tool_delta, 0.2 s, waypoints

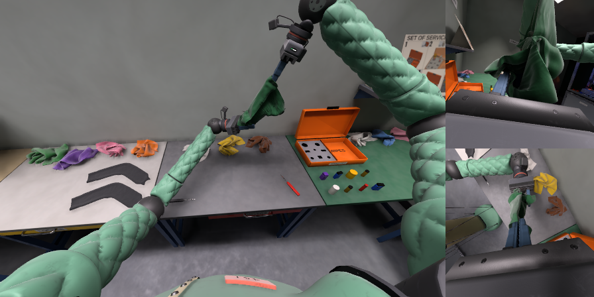R 187 199 567, -30 95 7, 26 1 97, 2. L 144 413 590, 89 -31 -33, -35 0 -94, 39. Base. Head -5 44. Camera 1581, 0 70 71, 100 0 0

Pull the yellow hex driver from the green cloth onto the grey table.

R500500500500500500503 L500500499500501500480 B500500500
